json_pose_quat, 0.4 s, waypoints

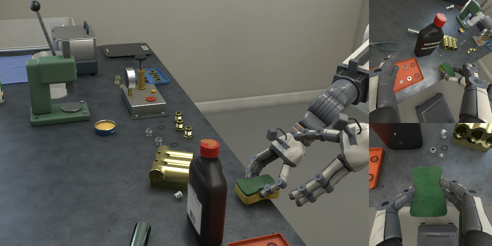R 582 48 40, 66 2 -75, 3 -100 -1, 42, tips 0 -34 145, 12 25 146, -12 27 146. L 609 242 222, 58 -55 -60, -45 -83 33, 126, tips 0 75 145, 12 -74 147, -12 -74 147. Camera 1051 845 673, -29 -84 -46, -95 31 3
{"right": {"position": [0.582, 0.048, 0.040], "rotation": [0.009, -0.935, -0.010, -0.354], "gripper": 0.042, "thumb": [0.000, -0.034, 0.145], "index": [0.012, 0.025, 0.146], "middle": [-0.012, 0.027, 0.146]}, "left": {"position": [0.609, 0.242, 0.222], "rotation": [0.248, 0.882, -0.150, 0.372], "gripper": 0.126, "thumb": [0.000, 0.075, 0.145], "index": [0.012, -0.074, 0.147], "middle": [-0.012, -0.074, 0.147]}}

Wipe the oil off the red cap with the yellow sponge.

{"right": {"position": [0.590, 0.052, 0.131], "rotation": [0.031, -0.931, -0.071, -0.356], "gripper": 0.031, "thumb": [0.000, -0.033, 0.146], "middle": [-0.012, 0.024, 0.146]}}
